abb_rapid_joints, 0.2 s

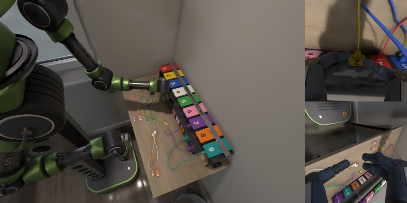R joints -3 -46 135 -8 -79 -78, 231 -158 120, 24 53 -81, 0 84 55, 25, tips 0 -22 129, 12 20 130, -12 20 131. L joints -22 12 79 -42 -95 -65, 552 118 57, 22 0 -98, 0 100 0, 25, tips 0 22 129, 12 -20 130, -12 -21 131. Torso joints 728. Base. Camera 254 -455 910, 20 54 -82, 94 -33 1
T_ROB_R: MoveAbsJ [-2.6,-46.4,135.4,-8.3,-78.6,-78.4], vmax, fine, tool0;
T_ROB_R: g_MoveTo 25.0;
T_ROB_R: Set_thumb [0.0,-21.8,129.4];
T_ROB_R: Set_index [11.5,20.4,130.4];
T_ROB_R: Set_middle [-11.5,20.1,130.8];
T_ROB_L: MoveAbsJ [-22.3,11.6,78.8,-41.5,-95.1,-65.3], vmax, fine, tool0;
T_ROB_L: g_MoveTo 25.2;
T_ROB_L: Set_thumb [0.0,21.8,129.2];
T_ROB_L: Set_index [11.5,-20.3,130.4];
T_ROB_L: Set_middle [-11.5,-20.6,130.9];
Set_torso [727.9];
Set_base [0.0,0.0,0.0];

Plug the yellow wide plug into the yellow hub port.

T_ROB_R: g_MoveTo 24.7;
T_ROB_R: Set_thumb [0.0,-21.9,129.4];
T_ROB_R: Set_index [11.5,20.4,130.3];
T_ROB_R: Set_middle [-11.5,19.7,130.7];
T_ROB_L: g_MoveTo 25.0;
T_ROB_L: Set_thumb [0.0,21.9,129.1];
T_ROB_L: Set_index [11.5,-20.5,130.3];
T_ROB_L: Set_middle [-11.5,-20.7,130.8];
Set_base [0.2,0.0,0.0];
